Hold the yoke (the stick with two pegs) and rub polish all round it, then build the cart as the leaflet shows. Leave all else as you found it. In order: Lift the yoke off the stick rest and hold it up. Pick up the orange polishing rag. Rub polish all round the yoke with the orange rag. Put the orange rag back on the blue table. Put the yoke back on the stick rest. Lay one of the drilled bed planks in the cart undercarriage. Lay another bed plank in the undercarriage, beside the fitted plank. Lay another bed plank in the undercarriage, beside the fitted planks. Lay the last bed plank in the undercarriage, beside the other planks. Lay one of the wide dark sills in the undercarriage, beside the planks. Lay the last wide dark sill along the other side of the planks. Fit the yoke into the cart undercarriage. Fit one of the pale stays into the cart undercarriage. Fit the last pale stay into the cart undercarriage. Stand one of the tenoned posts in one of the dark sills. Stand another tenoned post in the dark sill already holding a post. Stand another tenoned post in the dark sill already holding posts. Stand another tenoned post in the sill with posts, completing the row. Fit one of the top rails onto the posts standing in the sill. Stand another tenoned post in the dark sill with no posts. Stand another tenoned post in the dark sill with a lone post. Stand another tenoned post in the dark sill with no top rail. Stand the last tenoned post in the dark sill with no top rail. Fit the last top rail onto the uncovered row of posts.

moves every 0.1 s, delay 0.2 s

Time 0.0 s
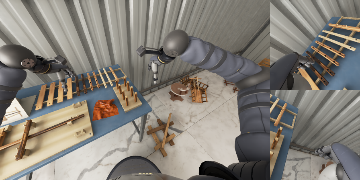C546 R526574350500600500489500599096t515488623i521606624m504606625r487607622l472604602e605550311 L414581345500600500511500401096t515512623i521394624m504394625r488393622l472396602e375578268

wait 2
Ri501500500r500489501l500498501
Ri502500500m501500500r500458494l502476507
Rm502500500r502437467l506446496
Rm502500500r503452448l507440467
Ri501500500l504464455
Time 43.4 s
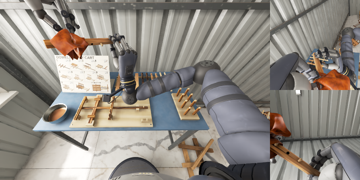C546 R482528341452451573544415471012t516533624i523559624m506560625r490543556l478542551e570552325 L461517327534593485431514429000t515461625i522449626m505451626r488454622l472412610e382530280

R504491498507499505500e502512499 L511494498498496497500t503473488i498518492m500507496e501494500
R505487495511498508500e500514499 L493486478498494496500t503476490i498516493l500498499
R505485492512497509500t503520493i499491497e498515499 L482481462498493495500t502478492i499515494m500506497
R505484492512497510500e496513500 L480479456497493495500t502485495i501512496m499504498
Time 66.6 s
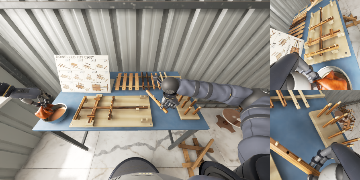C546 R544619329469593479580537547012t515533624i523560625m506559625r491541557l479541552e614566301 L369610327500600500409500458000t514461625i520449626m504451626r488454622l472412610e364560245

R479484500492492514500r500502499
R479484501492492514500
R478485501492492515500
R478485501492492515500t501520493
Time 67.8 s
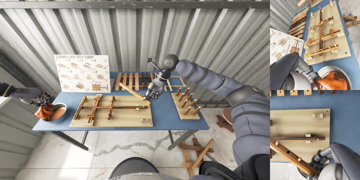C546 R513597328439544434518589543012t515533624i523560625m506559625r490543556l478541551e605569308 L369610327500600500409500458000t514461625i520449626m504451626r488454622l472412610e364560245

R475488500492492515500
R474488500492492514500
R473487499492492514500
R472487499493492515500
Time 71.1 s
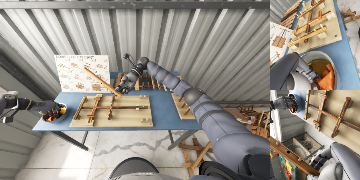C546 R479580327458485411453588507012t515533624i523560625m506559625r490543556l478541551e573583319 L369639327500600500409500458000t514461625i520449626m504451626r488454622l472412610e366568249

L500463499
Rt499520493m500489495 L501462499
L500461500
L501461500500501500500
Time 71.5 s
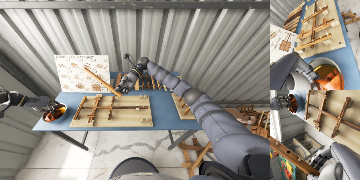C546 R479580327458485411453588507012t515533624i523560625m506559625r490543556l478541551e573583319 L369624327500600500409500458000t514461625i520449626m504451626r488454622l472412610e364563246

L510460498502504500500
L519459496503507500500
R501499499 L528461494505510500500
L534463493506513500500
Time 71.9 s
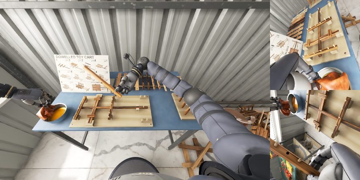C546 R479580327458485411453588507012t515533624i523560625m507559625r490543556l478541551e573583319 L375605326500600504406501465000t514461625i520449626m504451626r488454622l472412610e364559243

L536465492507514501500
L537466493508515501500e498491495
L538467493507515500500
L538467493507515500500
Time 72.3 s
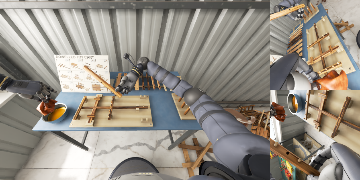C546 R479580327458485411453588507012t515533624i523560625m507559625r490543556l478541551e573583319 L391589323500599515401502487000t514461625i520449626m504451626r488454622l472412610e363556239

L538468493508516500500
L539468494508516500500
L539469495508516500500
L539469495508516500500
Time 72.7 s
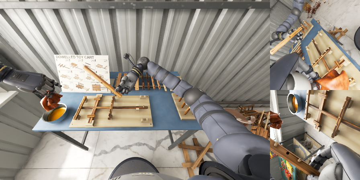C546 R479580327458485411453588507012t515533624i523560625m507559625r490543556l478541551e573583319 L408575321504596526401501510000t514461625i520449626m504451626r488454622l472412610e363554242

Rt501520493 L539469496507516500500
L539469497508515500500e505494527
L539469498508515500500e508492528
R500500500 L539469499507515500500e511490533
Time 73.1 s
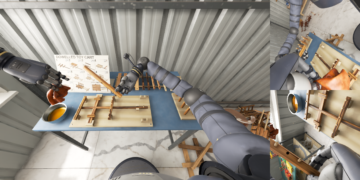C546 R479580327458485411453588507012t515533624i523560625m507559625r490543556l478541551e573583318 L423563319510593535405498531000t514461625i520449626m504451626r488454622l472412610e365553252

L539469502507515501500e513490536
L539470504507515501500e517489539
L539471509507514500500e520487539
L536474513507512500500e523485538
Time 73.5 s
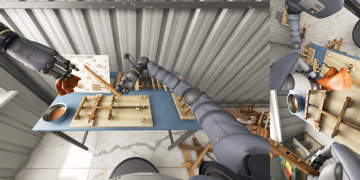C546 R479580327458485411453588507012t515533624i523560625m507559625r490543556l478541551e573583319 L442548321519588543416492554000t514461625i520449626m504451626r488454622l472412610e371548267

L526480517506510500500e521488531
L516488519504507500500e517493523
L506495512e509496511
L501499504501501500500
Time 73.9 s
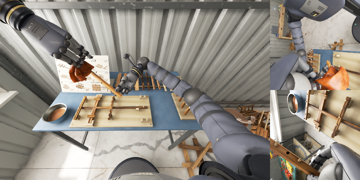C546 R479580327458485411453588507012t515533624i523560625m507559625r490543556l478541551e572583318 L453540328524585546424488563000t514461625i520449626m504451626r488454622l472412610e380543281

hold
hold
hold
hold
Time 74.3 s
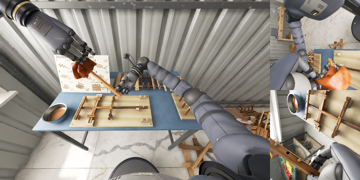C546 R479580327458485411453588507012t515533624i523560625m507559625r490543556l478541551e573583319 L453540328525585546424487564000t514461625i520449626m504451626r488454622l472412610e381542282

hold
Rt502520493m498488494
hold
hold
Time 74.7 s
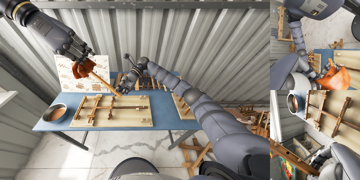C546 R479580327458485411453588507012t515533624i523560625m507559625r490543556l478541551e573583319 L453540328525585546424487564000t514461625i520449626m504451626r488454622l472412610e381542282

hold
hold
hold
L502508507501501501500
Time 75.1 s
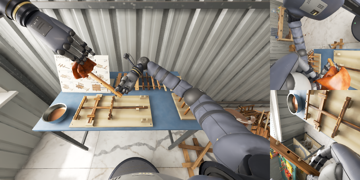C546 R479580327458485411453588507012t515533624i523560625m506559625r490543556l478541551e573583319 L453540328525585546424487564000t514461625i520449626m504451626r488454622l472412610e381542282

L503517515502502502500
L501522520501501502500
L497525519
L489534515
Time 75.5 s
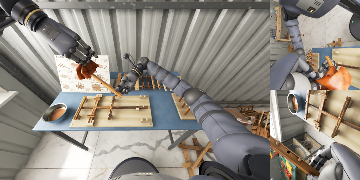C546 R479580327458485411453588507012t515533624i523560625m506559625r490543556l478541551e573583319 L453546334523585547425485565000t514461625i520449626m504451626r488454622l472412610e382545284

L482539511501500500500
Rt500520493i499490496m500489495 L479523511e493510491
R500500500501500500500 L483505510e497500496
R500499502503500499500 L506505498500499500500e499500499
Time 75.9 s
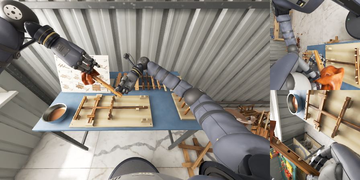C546 R479580327458485411454588507012t516533624i523560625m506558625r490543556l478541551e573583319 L447560340524585548425484564000t514461625i520449626m504451626r488454622l472412610e380552281

R500499503504501498500 L530515484499498501500
R499498503505501497500 L540520477499497501500
R498498504506501496500 L535518479499497500500
R496498506510502494500 L509507495498495499500
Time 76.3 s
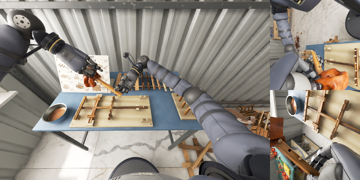C546 R478580328457493410457589513012t516533624i524560625m506558625r490543556l478541551e572581320 L457566334521585548423484562000t514461625i520449626m504451626r488454622l472412610e379554282

R494497509514503493500 L481495512497493499500
R493496510516503492500 L462487521496493499500
R494496509516503491500t498520493e498488503 L456484522496493499500t504477491i499515494m500507497e496491494
R495495508517503492500e499475506 L459485519497492500500t503485495i500511496m500505498l500498499e497490494
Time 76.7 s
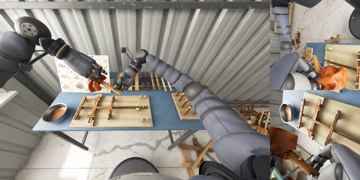C546 R476580332453516413468589533012t516533624i524560625m506558625r490543556l478541551e571573322 L448564339518587545417488555000t514461625i520449626m504451626r488454622l472412610e379554280

R496495508516502492500 L470489513497493500500t503483494i500512495e498494497
R498495507513502494500 L500501501498494500500t504480493i500514495m501506497e499500499
R498498504509502496500 L530514490498495500500t503478492i499515494
R498498503508501497500 L544519486498497501500t503477490i499516493m501507496l500497499
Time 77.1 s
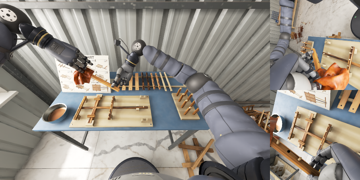C546 R474580336454537420478583551012t516532624i524560625m506558625r490543556l478541551e571564324 L440561343514589543413491548000t514461625i521449626m503451626r488454622l473413610e378552279

R499497503507501498500 L540516488499497500500t503477490
R499497502506501498500 L506503499499497499500t502476490e499499500
R498498502505501498500 L469488510499498499500t504474489i498518492m502508496e496493493
R497498501504500498500 L451481515499498499500t505473488i499520492l500498500e494493491
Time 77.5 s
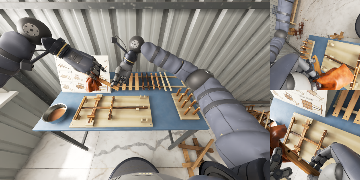C546 R473579337454548425483578561012t516533624i524560625m506558625r490543556l478541551e570560325 L450566340511590542410491543000t513460624i520448626m503451626r488454622l473412610e378553281

R497498501505500498500 L453482514499498500500t505472487m502509495e496492494
R498497503509501497500 L474490507498496500500t504471486i497520491m501510495
R498495505513502496500 L498497500497494500500l500501500
R498495504516502495500 L511501496497494500500
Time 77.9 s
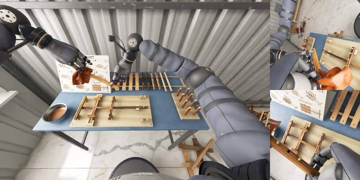C546 R473579339456558432487571569012t516532624i524560625m506558625r490543556l478541551e570558325 L435561344511591540408494539000t514460625i522449626m505450626r488454622l473411609e377551278

R497494504516501495500 L514501496497494500500
R497494504516501496500 L513501497497493499500l500501500
R497494504515501497500 L510500498497493499500
R498496502509501498500 L506499499498496499500l500501500
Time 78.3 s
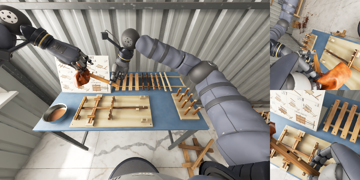C546 R471577341459574446492556583012t516532624i524560625m506558625r490543556l478541551e568551325 L440561343508593537405496531000t514460625i522449626m505450626r488454622l473413609e377551278

Ll500501500
hold
Ll500501500
hold
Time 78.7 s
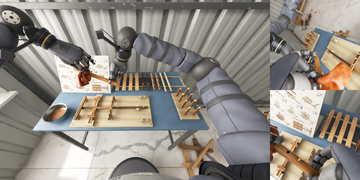C546 R471576342460579453494549587012t516532624i524560625m506558625r490543556l478541551e568549325 L441561343507593535404497528000t514460625i522449626m505450626r488454622l473414609e377551278

L500500499l500501500
hold
Ll500501500
hold
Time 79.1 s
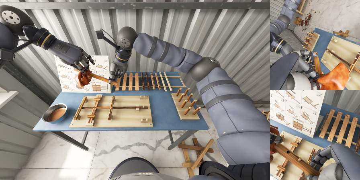C546 R471576342460578453494549587012t516532624i524560625m506558625r490543556l478541551e568549325 L441561343507593535404497528000t514460625i522449626m505450626r488454622l473416609e377551278

hold
hold
Rt498520493m499490496
Ll500501500
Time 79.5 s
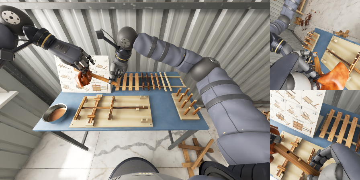C546 R471577342460578453494549587012t516532624i524560625m506558625r490543556l478541551e568549325 L441561343507593535404497528000t514460625i522449626m505450626r488454622l473416609e377551278

hold
R500499501503500499500 L496499503499500499500
R499496502510501498500 L484499509497500498500
R498494502515501497500 L475498512495500497500
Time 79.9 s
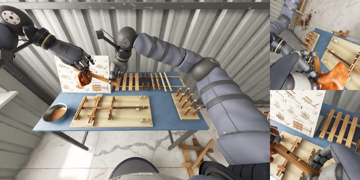C546 R471576342460580454495548588012t515533624i524560625m506559625r490543556l478541551e568549325 L440561343508593535404498528000t514460625i522449626m505450626r488454622l473417609e377551279

R497493502517501497500 L473496510495497498500
R497492502518501497500 L481496505496494499500
R499492501518501498500 L500497500496493500500
R499492501517500498500e499487498 L516499497496493501500
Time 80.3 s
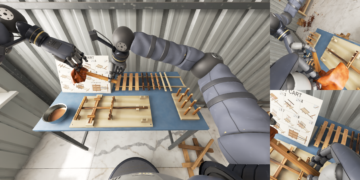C546 R470574344464590476498525597012t515532624i524560625m506558625r490543556l478541551e567544325 L431560347510595529403503524000t514460625i522449626m505450626r488454622l473417609e378551279

R500492501517500498500e499486497 L522500497496493501500e501495504
R500493501517501499500e499489498 L515498498496494500500
R499493500515501500500e499493499 L497493499497494499500
R498494500514500500500e500494499 L483491499497494499500
